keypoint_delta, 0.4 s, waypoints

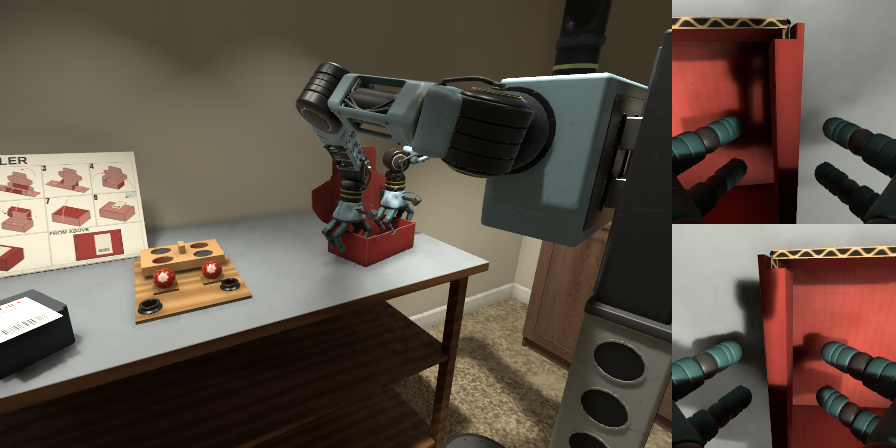R 189 349 1036, 5 100 4, -72 6 -69, 52, tips 19 -36 118, 19 32 116, -19 32 115, -19 -32 116. L 36 354 888, -7 100 -6, -72 -9 -69, 53, tips 19 34 117, 19 -35 119, -19 -36 119, -19 31 115. Base. Camera 385, 1 30 95, 100 -2 0

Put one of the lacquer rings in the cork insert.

R538409493504499505496499498t500499501i500504503m500505504r500495504 L494415472495500497503500505t500502501i500497501m500500499r500505504 B500499500
